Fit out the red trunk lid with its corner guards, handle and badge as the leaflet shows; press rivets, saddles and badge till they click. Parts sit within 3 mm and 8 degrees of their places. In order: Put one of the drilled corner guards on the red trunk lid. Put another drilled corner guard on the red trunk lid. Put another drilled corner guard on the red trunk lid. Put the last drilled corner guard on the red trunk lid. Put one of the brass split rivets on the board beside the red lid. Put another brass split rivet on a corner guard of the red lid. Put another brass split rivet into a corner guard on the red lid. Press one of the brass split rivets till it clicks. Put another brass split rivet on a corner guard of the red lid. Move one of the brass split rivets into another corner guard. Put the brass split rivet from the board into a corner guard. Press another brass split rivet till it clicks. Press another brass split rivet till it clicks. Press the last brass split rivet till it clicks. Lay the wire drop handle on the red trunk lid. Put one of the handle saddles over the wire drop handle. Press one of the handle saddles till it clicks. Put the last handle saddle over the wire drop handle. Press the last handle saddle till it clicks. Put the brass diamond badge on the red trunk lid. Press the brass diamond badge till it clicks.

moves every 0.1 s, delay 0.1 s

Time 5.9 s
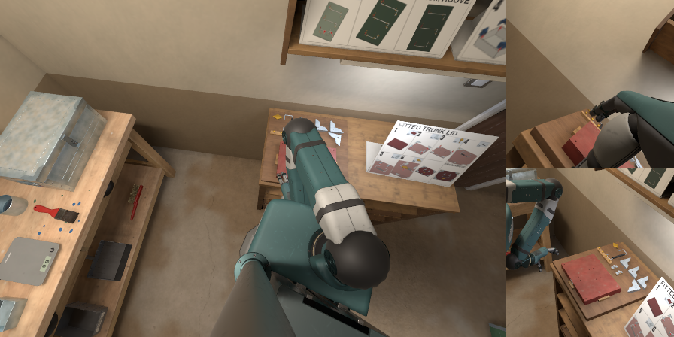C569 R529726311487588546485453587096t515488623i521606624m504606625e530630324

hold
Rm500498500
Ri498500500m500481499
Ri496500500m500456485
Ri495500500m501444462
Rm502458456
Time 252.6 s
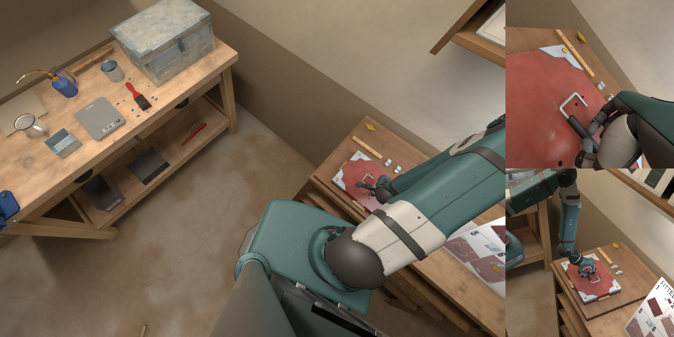C569 R627714305509599489567502574002t518534607i518556608m507544566e609572289

Rt500494500i499508500m500499503
Rt500498499i499506500m500499505
Rt500501499m500500506
R501499502t499496500i499506500m500500505
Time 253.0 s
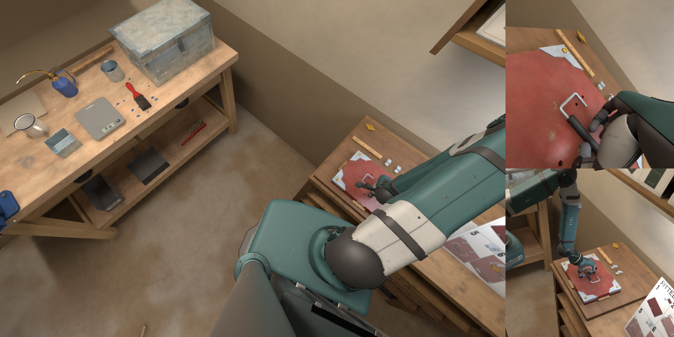C569 R627714305509599489567502574011t518528607i517565608m506543570e609573289

R505491507502503501500t499490501i499511499
R512484515505507502500
R526486531510513505500t499494500i499506500
R537493545515519507500
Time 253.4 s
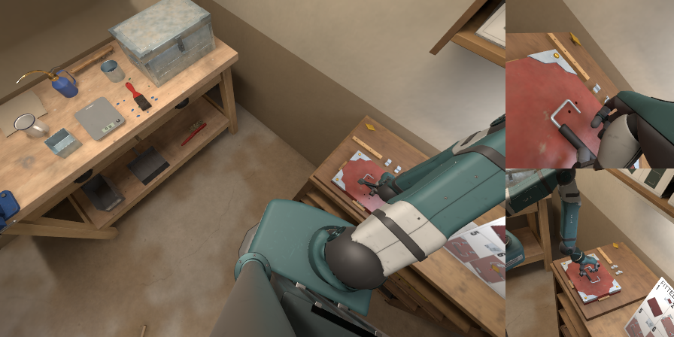C569 R630710309507599493570500571023t517520607i517574607m506543574e607569288

R542500550517521508500
R540505548517520508500t500500499
R534510542515517507500
R528514535513514506500
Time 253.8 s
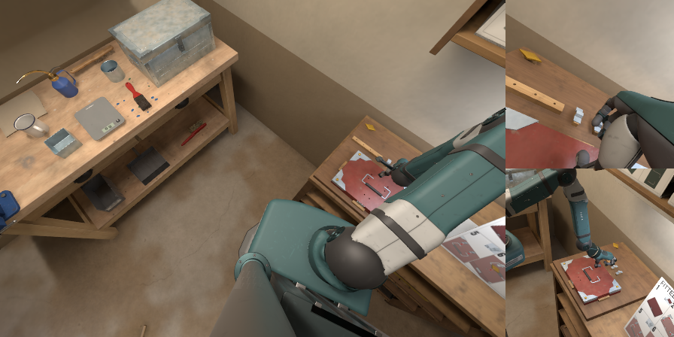C569 R646710329496599515588496547026t516518607i516576608m506543574e607574291

R518513522508509503500
R509509510504504501500
R503504503502502500500
hold
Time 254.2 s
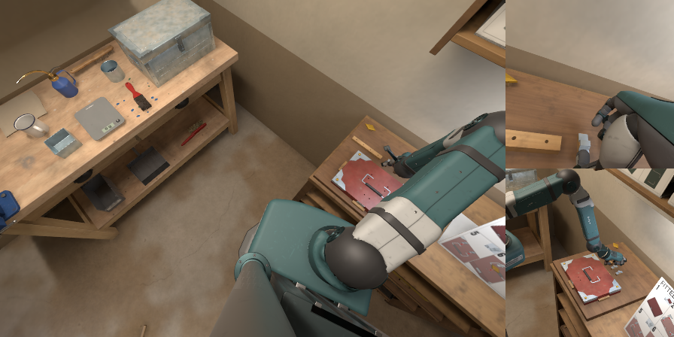C569 R654715341493596528594497534026t516518606i516576608m506543574e610583295

hold
hold
R499508498
R499514497
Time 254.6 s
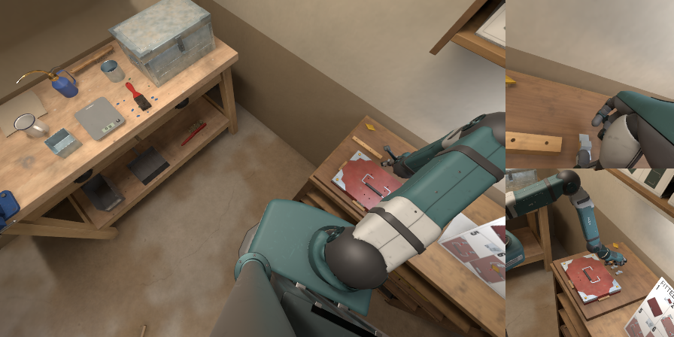C569 R654716341493596529594496533026t516518606i516576608m506543574e610584295

R500512498
R500506500
hold
hold
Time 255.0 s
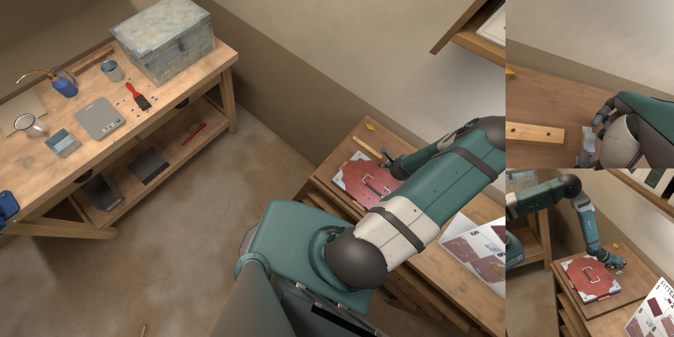C569 R654719340494596529594496533026t516518606i516576608m506543574e611587295

Rt501504500i501495500
hold
Ri501495500
Rt500502500i501495500
Rt499498500i500499499
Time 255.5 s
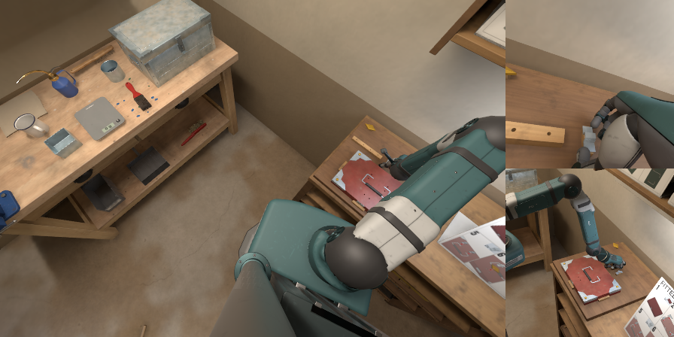C569 R654719340494596529594496533021t517522606i517571608m506543574e611587295

Rt499500500i500498499m500500498
Rm500500497
R500498500t500503499i500497499m500500497
R500497499m500500497
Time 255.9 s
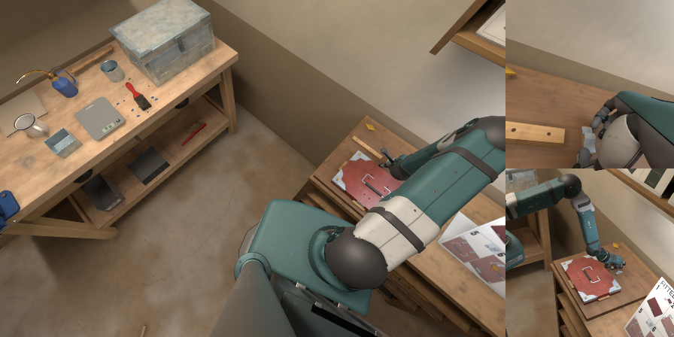C569 R654719340494596529594496533021t516521606i517570607m506543572e611587295

R500497499m500500497
R500497500m500500497
Rm500500497
Rm500501498
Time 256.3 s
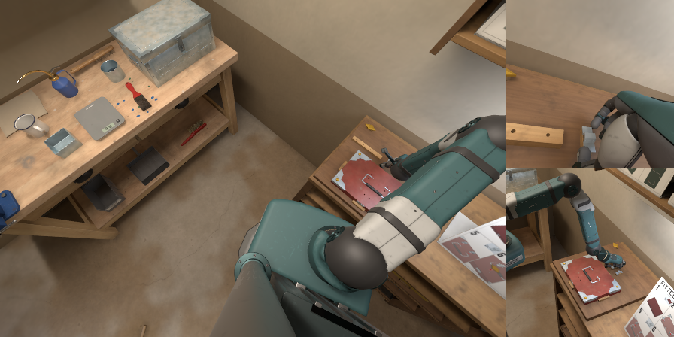C569 R654718340494596529594496533020t517522606i517571608m507543569e611586295

hold
hold
R500493500
R497485498
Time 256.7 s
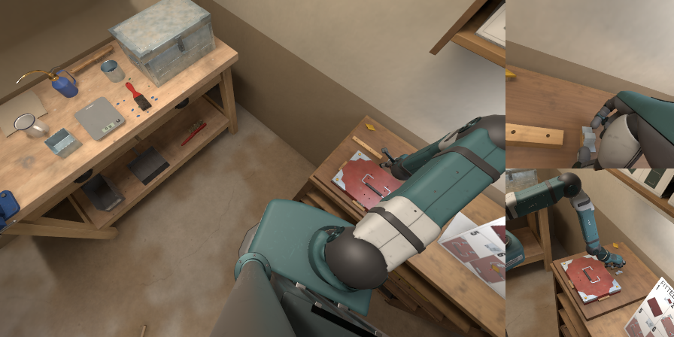C569 R654718340493596529594496533020t517522606i517571608m506544567e611586295

R486475491499500502500
R473470482499501503500
R460478473498501504500
R452493468498501506500
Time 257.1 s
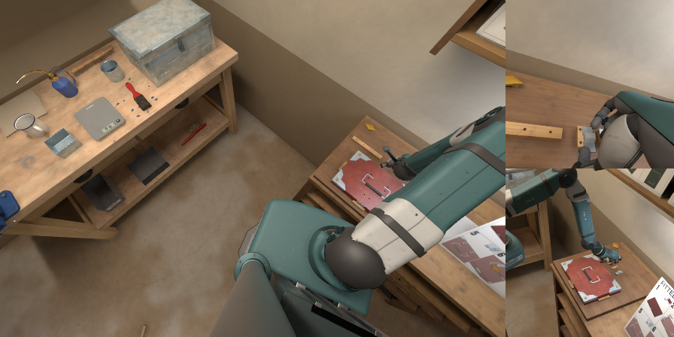C569 R643707333490596527595500533020t517522606i517571608m506544567e606572292

R454504470498501506500
R461509476498500505500
R475509485498500503500
R488507493
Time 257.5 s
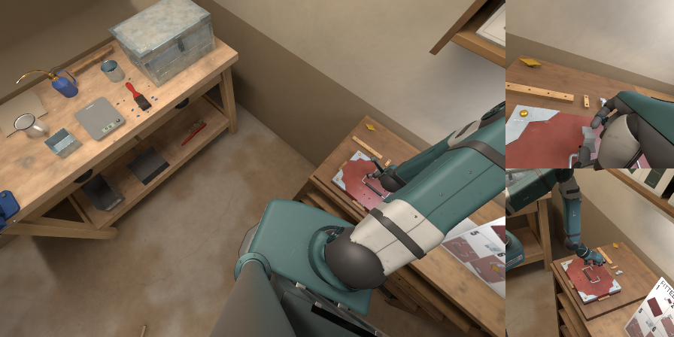C569 R628709322485596525595507532020t517522606i517571608m506544567e604570292

R495504497
hold
hold
hold
R501502501501501501500
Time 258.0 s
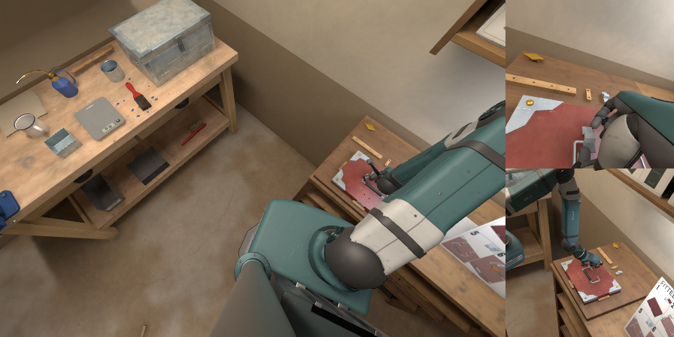C569 R626710321484596525595507532020t517522606i517571608m506544567e605571292

R502504501501502501500
R501506501501502501500
R500506500
R500504500
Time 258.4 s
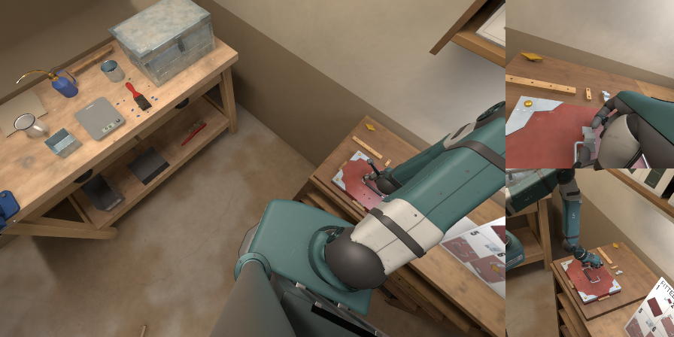C569 R626712322484595526595508529020t517522606i517571608m506544567e605573293

R500503500
hold
hold
hold
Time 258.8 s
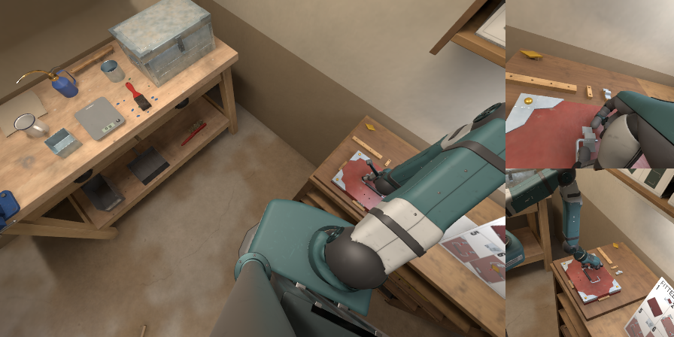C569 R626713322484595526595508529020t517522606i517571608m506544567e606574293

Rt500501500
Ri500499500
Rt500499500i500501500
Rt500498500i500503500
Ri500502500
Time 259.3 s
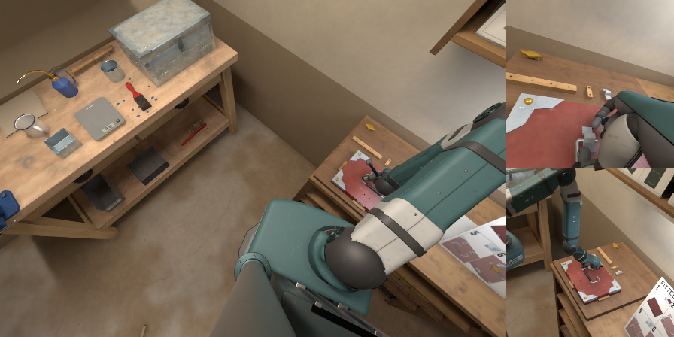C569 R626713322484595526595508529020t517522606i517571608m506544567e606574293

Ri500502500m500500502
R501499500500499499500m500499505
R504495502498495496500m500500505
R507492504497491493500m500500505
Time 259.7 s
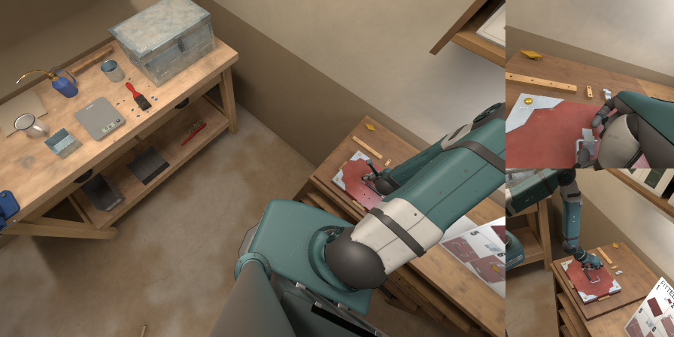C569 R627713322484595526595507531023t517520607i517573608m506544570e605573293

R510494506495487490500
R511500506494486489500
R507505504496490493500m500500501
R503508502
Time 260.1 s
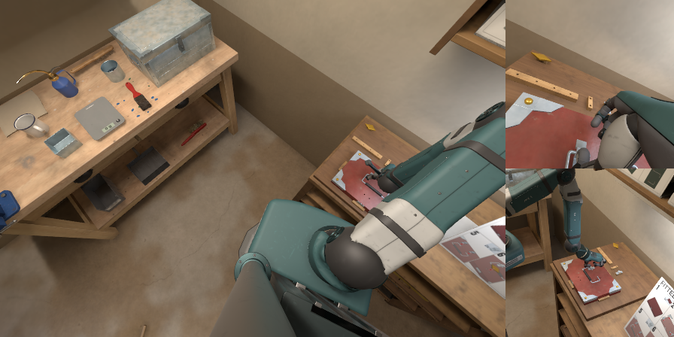C569 R631711323493598518589498546023t517520607i517573608m506544573e605573293

R500509501
R500512500
hold
R502511501
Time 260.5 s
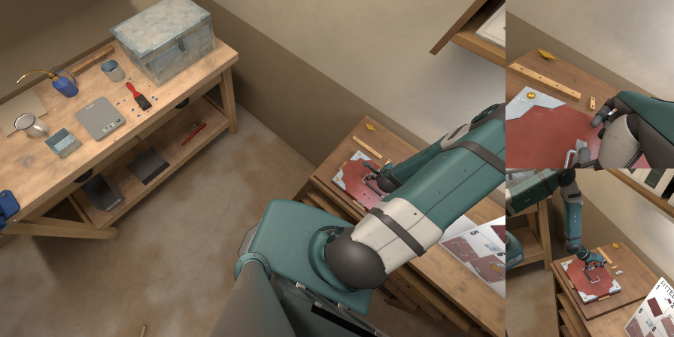C569 R632713324494599516587497549022t517521605i517573608m506544574e607575295

hold
Rt499497503
R503508501t498495503i499502500
R509497501501502500500t498494503
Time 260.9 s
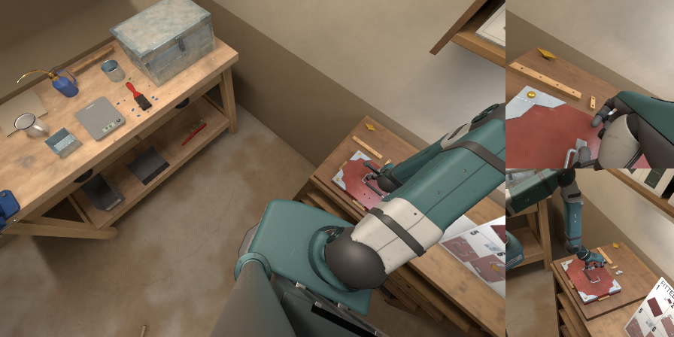C569 R632713324494599516587498549022t517521605i517573608m506544574e607575295

R518487501502505500500
R539488508503508500500
R558495514504509500500t500501500
R561507516503508500500t501502499
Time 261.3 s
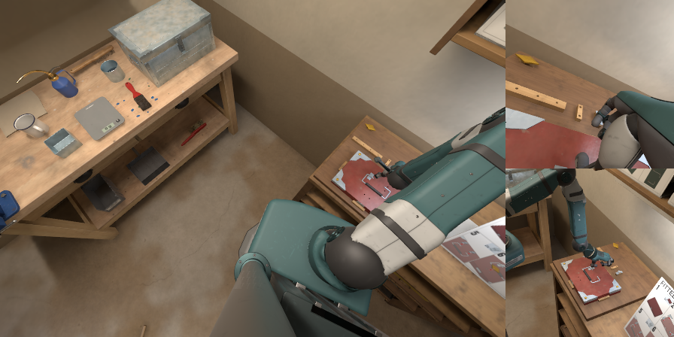C569 R647709328495598520592497540029t515516608i516575608m506544574e609574290

R553514514502507501500
R535513508502505500500
R518509503
R507505500
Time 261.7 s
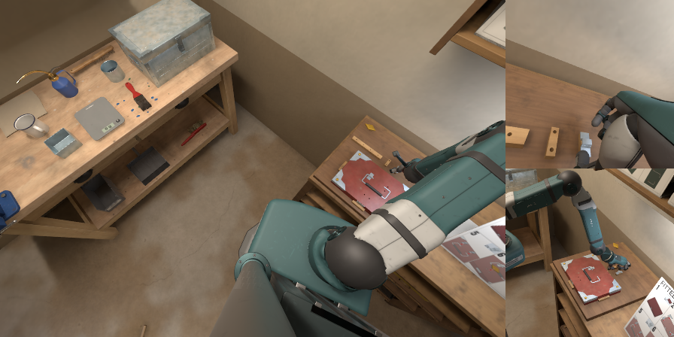C569 R662714332495597522594497533027t516518607i516575608m506544574e613581289

hold
R501500499500500500500
hold
R500499500
hold
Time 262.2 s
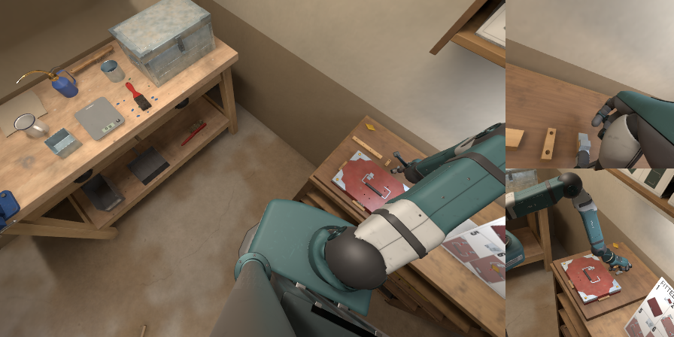C569 R663715332496597522594497533027t516518607i516575608m506544574e614583289

hold
R499508499
R499515499
R500513499
R500506499
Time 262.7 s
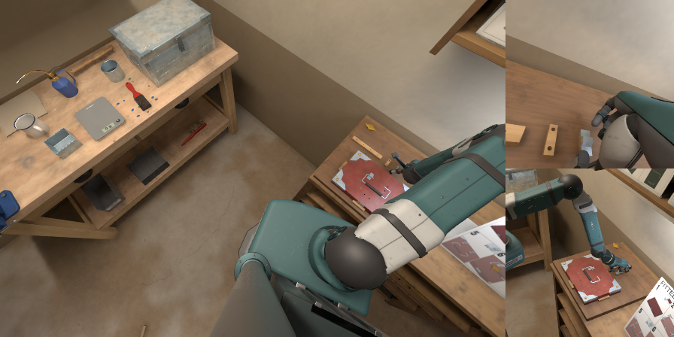C569 R663718332496597522594497533027t516518607i516575608m506544574e615586290

hold
hold
Rt501505500i501495500
hold
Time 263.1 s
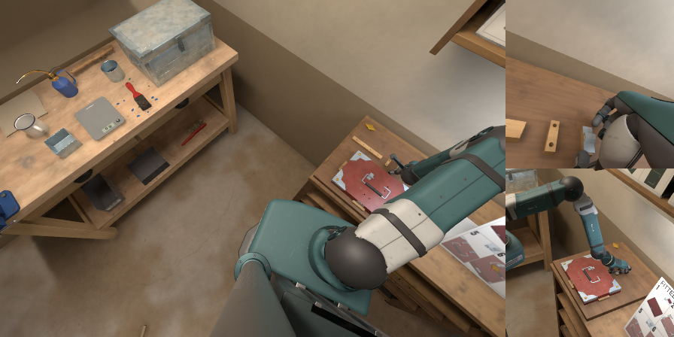C569 R663719332496597522594497533027t516518607i516575608m506544574e615587290

Ri501495500
Ri500495500
Rt499497500i500499500
Rt499500499i500497499m500500498
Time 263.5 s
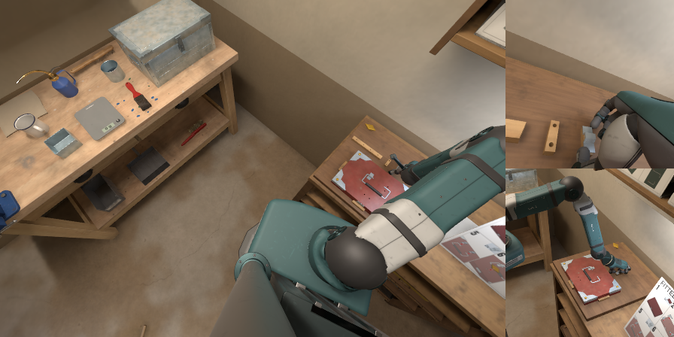C569 R663719332496597522594496533020t517522607i517570608m506544574e615587290

Rm500500497
R500499500t500503499i500496499m500500497
R500497500m500500497
R500496500i501496499m500500497
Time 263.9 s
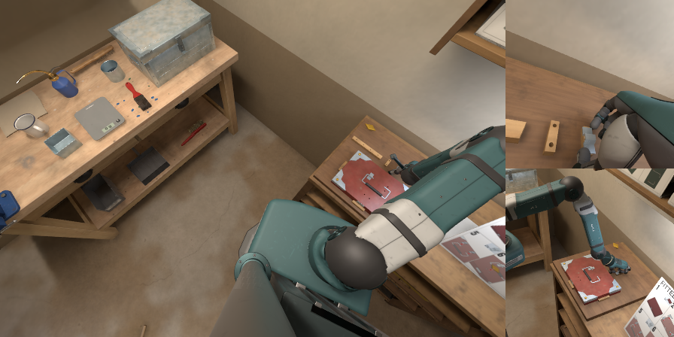C569 R663719332496597522594497533020t516521606i517570608m506544571e615587290

Rm500500497
Rm500500497
R500499500
hold
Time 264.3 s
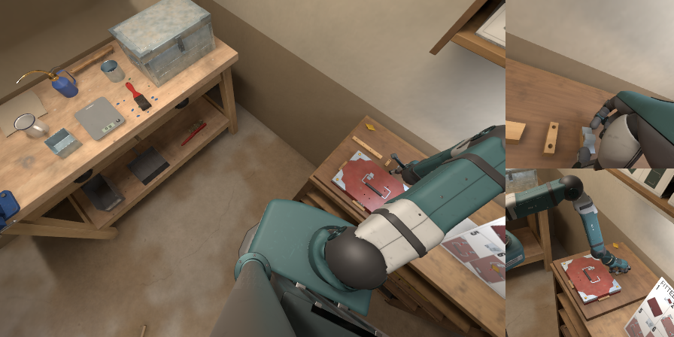C569 R663718332496597522594497533020t517522607i517570608m507544567e615586290

hold
R500494500
R498486498
R489475488499500501500
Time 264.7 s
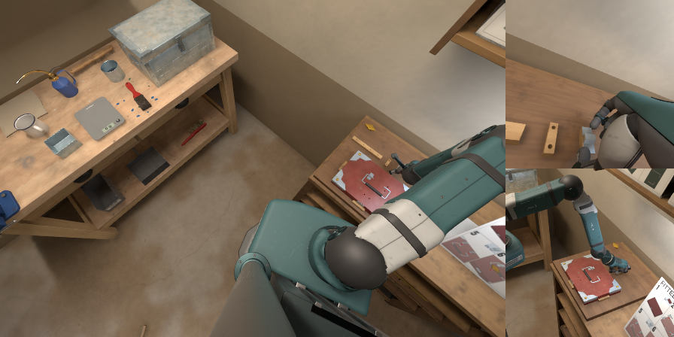C569 R663716331496597522594497533020t517522607i517570608m507544567e614583289

R478469476497500503500
R468478465495500504500
R462492458495500505500
R464504460495501505500
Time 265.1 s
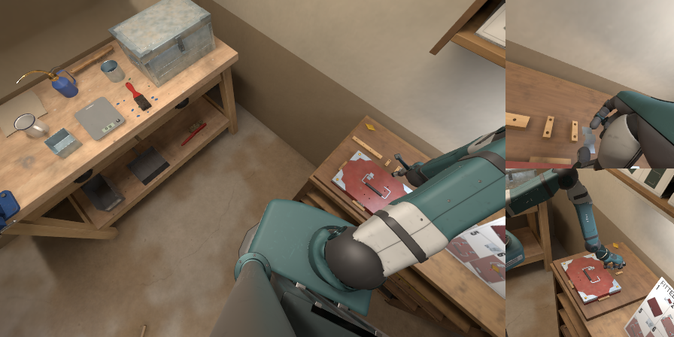C569 R655707322493598518594500533020t517522607i517570608m507544567e611572285

R470509467496501504500
R480509478497500503500
R490506489
R497503496
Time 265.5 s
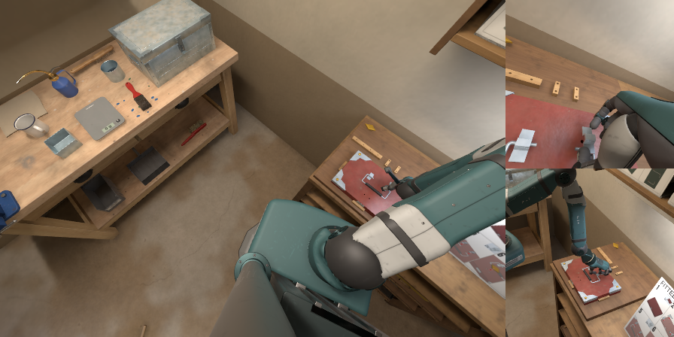C569 R642709308488598513595507532020t517522607i517570608m507544567e611569282

hold
hold
R502503500502503501500
R503506500503506501500
